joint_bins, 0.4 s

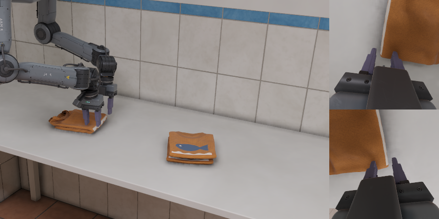R joints -4 14 -40 93 -38 -70 -1, 270 -30 850, 3 14 -99, 98 -18 0, 40. L joints -12 6 -17 93 -42 -75 -41, 292 101 850, -2 -13 -99, -98 17 0, 40. Torso joints 643. Base. Camera 652 -1584 1552, -5 93 -37, 100 7 4

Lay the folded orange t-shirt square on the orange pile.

134 130 116 115 141 140 125 108 132 136 117 116 139 141 127 107 128 128 128 128
